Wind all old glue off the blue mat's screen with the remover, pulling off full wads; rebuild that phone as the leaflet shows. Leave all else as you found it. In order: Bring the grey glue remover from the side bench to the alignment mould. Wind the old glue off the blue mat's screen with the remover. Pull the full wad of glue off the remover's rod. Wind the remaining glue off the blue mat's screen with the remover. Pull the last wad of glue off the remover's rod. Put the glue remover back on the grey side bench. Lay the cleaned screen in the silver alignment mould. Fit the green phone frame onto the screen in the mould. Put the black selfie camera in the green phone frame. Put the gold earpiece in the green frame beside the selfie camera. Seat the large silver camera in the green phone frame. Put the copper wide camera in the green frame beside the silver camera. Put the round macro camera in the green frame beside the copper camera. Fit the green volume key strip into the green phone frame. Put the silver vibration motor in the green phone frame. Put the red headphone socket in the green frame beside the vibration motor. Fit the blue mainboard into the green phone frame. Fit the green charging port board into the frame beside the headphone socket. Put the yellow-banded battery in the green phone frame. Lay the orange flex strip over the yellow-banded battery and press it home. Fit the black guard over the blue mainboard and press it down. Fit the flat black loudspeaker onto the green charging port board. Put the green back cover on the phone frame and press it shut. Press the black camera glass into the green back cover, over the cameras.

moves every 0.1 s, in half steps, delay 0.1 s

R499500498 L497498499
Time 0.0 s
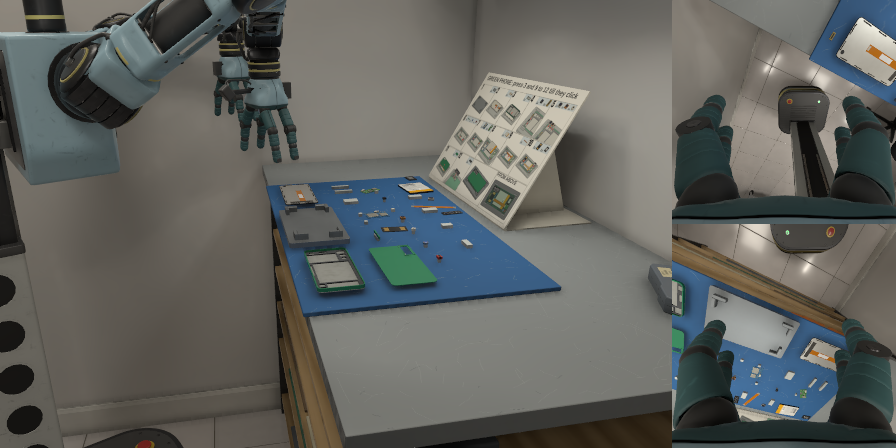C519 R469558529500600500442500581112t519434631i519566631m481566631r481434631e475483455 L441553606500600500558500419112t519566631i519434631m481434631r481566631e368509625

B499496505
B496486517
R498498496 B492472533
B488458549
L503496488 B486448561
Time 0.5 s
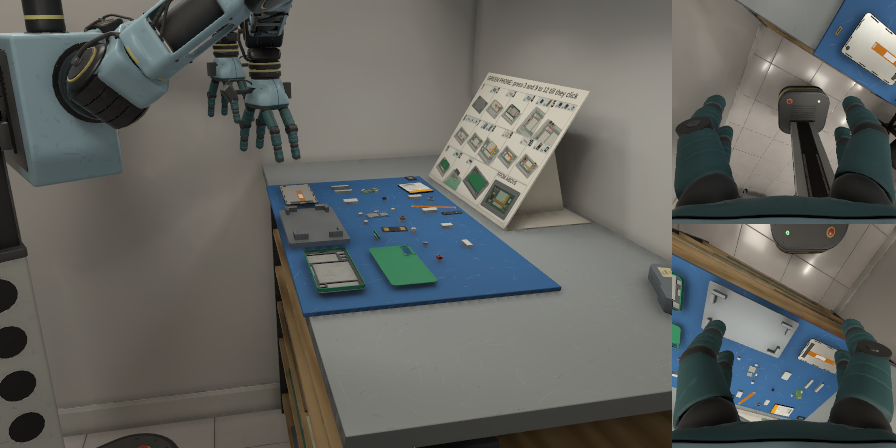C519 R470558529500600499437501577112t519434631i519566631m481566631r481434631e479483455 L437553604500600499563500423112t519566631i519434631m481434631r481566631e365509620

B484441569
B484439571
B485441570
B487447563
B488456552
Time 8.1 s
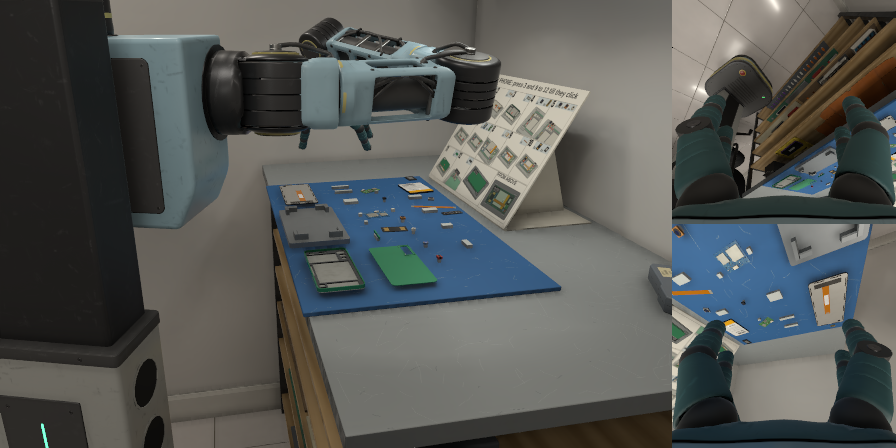C519 R502557546508586550401500516112t519434631i519566631m481566631r481434631e548523463 L387560552521598495557492582112t519566631i519434631m481434631r481566631e319521508

L462512489482422495500e470514465
L476508491488452499500e483510479
hold
hold
hold
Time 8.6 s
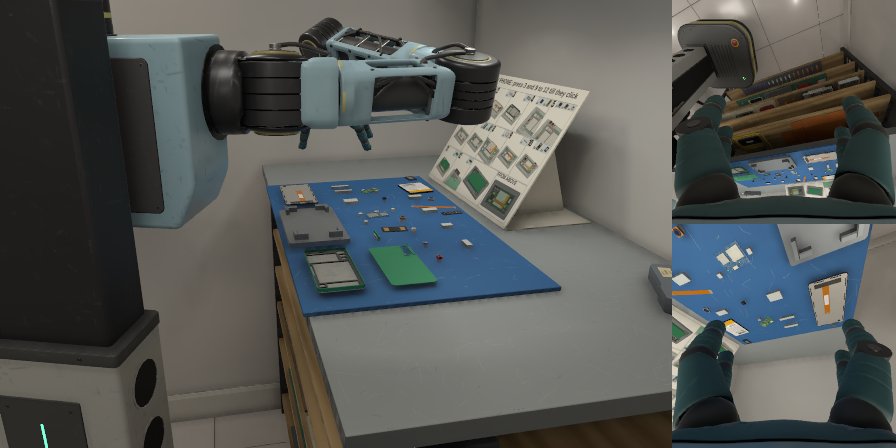C519 R502557546508586550401500516112t519434631i519566631m481566631r481434631e548523463 L381562551526597496516500599112t519566631i519434631m481434631r481566631e313524500

hold
hold
hold
L501498497
L500498496
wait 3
R516500483498500501500t500505500i500495500m500495500r500505500
R538504469496502502500t500512500i500488500m500488500r500512500
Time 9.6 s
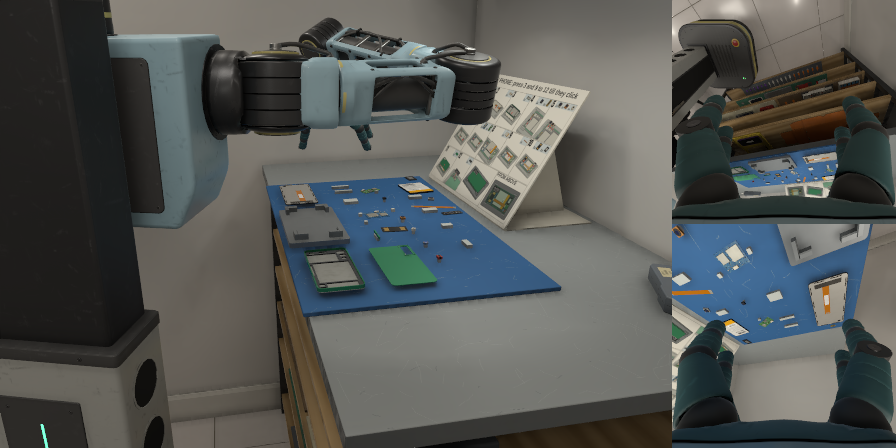C519 R502557546508586550401500516112t519434631i519566631m481566631r481434631e548523463 L381562550525597496516500599112t519566631i519434631m481434631r481566631e313524500

R566508447495502503500t500512500i500488500m500488500r500512500 L501498497
R587512430494502501500t500511500i500489500m500489500r500511500
R601514419492502502500t500511500i500489500m500489500r500511500
R609516413490504502500t500511500i500489500m500489500r500511500
R611516412490504502500t500502500i500499500m500499500r500501500
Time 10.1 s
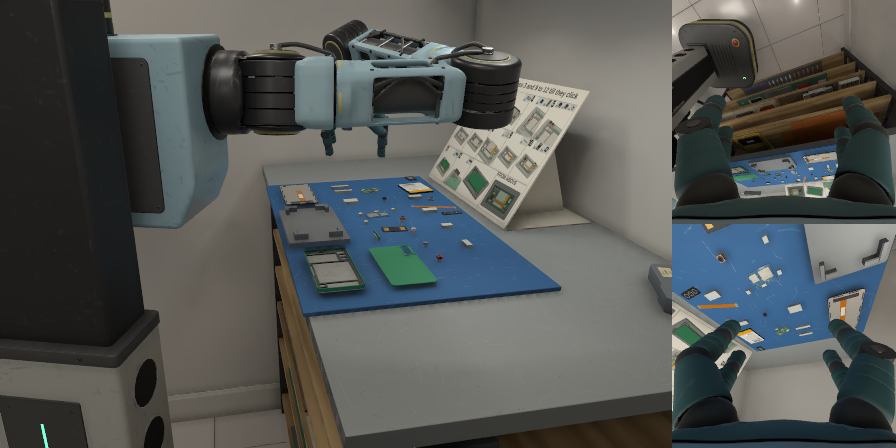C519 R514559536508588547401500517083t519451631i519551631m481551631r481449631e552522447 L381562550525597496516500599112t519566631i519434631m481434631r481566631e313524500

R613518411489504501500t500508500i500487500m500487500r500513500
R611516412489504501500t500503500i500496500m500496500r500504500
R613516411489504501500
R613516411490504502500t500508499i500489499m500489499r500511499e471486405
R613516411490504502500t500500499i500500499m500500499r500500499e469490415
